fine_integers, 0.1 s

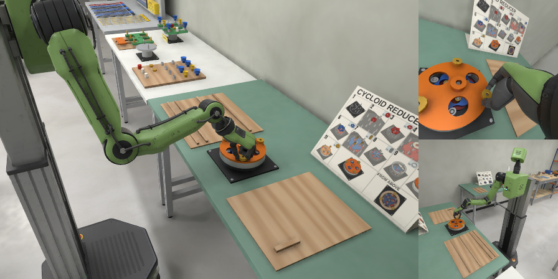R 541 -303 917, 11 10 -99, 81 -59 3, 12, tips 13 28 124, 16 66 125, 6 45 63, -10 43 56. Base. Camera 49 -1018 1570, 37 74 -56, 90 -44 2
54055,-30265,91721,-27586,-13995,-2211,1237,1292,2830,12435,1591,6618,12537,626,4516,6253,-983,4294,5603,0,0,0

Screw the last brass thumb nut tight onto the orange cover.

53866,-30515,91621,-27597,-13946,-2160,1508,1301,2592,12430,1637,6922,12532,626,4469,6286,-982,4262,5597,-1,0,-2
